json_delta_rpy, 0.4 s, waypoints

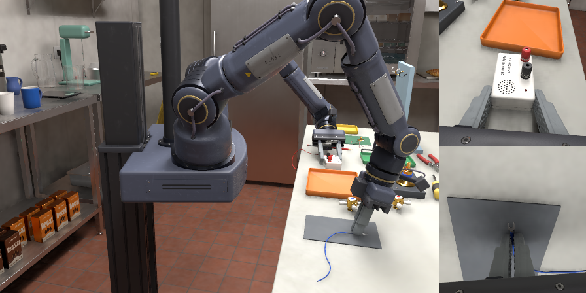R 415 -277 18, -26 2 -97, -8 -100 0, 4. L 489 212 21, -10 -86 -50, -99 12 -1, 49. Base. Camera 99 -1072 453, 0 96 -29, 100 0 0

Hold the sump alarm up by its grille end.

{"right": {"position": {"x": -0.4, "y": -0.2, "z": 20.4}, "rotation": {"roll": 0.0, "pitch": -0.1, "yaw": 0.0}, "grip": 0.00}, "left": {"position": {"x": 0.6, "y": -0.6, "z": 17.1}, "rotation": {"roll": -0.1, "pitch": 0.0, "yaw": 0.0}, "grip": 0.35}, "base": {"forward": 0.2, "left": 0.0, "turn_left": 0.0}}
